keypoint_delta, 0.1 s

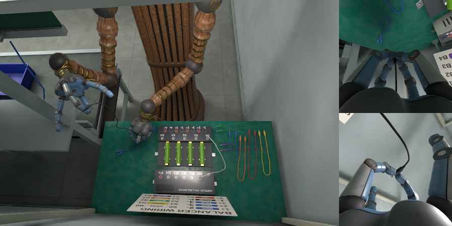R -399 696 320, 54 0 -84, -7 -100 -5, 5, tips 0 -12 161, 116 0 177, 0 12 161, -115 0 177. L -336 1271 370, -38 82 -43, 92 35 -15, 6, tips 0 12 178, 13 0 178, 0 -14 178, -12 1 178. Base. Camera 1466, -9 92 39, 99 10 0

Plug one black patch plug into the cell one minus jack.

R512516492506500504506509503t500510492i500500500m499483486r500500500 L521498505501500501512505498t500485490i476500485m500523486r522499485 B500500500
